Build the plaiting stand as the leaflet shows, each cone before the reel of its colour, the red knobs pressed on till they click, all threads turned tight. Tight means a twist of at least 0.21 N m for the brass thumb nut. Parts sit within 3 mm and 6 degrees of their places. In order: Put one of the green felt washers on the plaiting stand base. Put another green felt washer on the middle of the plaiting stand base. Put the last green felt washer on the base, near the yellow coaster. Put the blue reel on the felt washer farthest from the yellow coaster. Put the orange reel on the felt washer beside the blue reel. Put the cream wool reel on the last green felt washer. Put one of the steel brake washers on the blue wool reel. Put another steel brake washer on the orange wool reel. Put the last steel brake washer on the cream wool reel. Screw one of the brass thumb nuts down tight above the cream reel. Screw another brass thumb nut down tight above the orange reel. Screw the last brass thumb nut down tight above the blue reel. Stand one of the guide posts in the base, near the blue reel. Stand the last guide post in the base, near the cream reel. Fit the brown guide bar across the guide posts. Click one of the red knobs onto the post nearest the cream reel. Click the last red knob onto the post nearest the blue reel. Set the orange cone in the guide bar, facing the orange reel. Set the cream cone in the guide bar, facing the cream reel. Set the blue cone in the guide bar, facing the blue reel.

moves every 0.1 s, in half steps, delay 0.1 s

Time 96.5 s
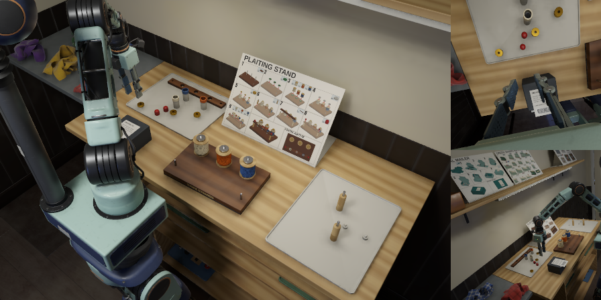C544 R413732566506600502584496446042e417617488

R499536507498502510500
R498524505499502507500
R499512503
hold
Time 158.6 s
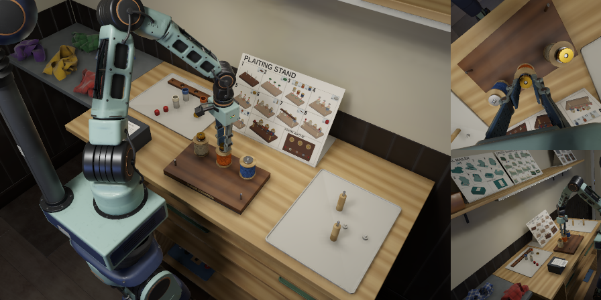C544 R500743505500600501441500581029e439613483

hold
R500500500500492500500
R500500500500452500500
R500500500500408500500
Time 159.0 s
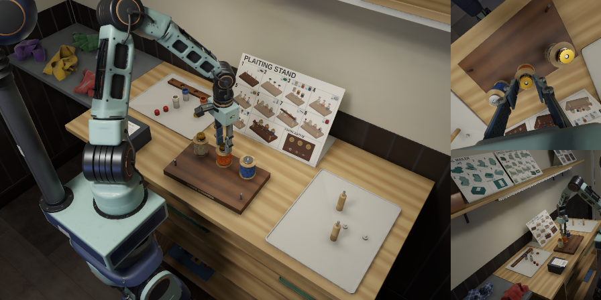C544 R500743505500600501439500579038e439613483

R501500502500388500500
R501500502500382500500
R500500500500384500500
R500498500500384500500
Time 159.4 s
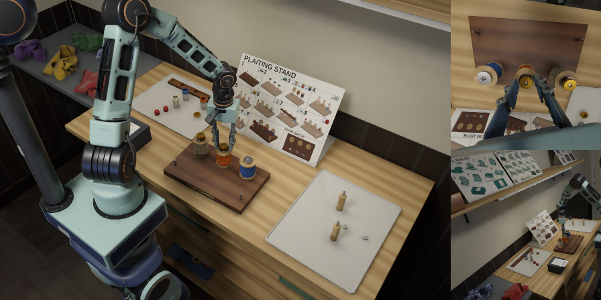C544 R500743505500600500400500504038e446609477

R500498500500384500500
R500500500502384499500
R500500500501384502500
R500500500501386502500
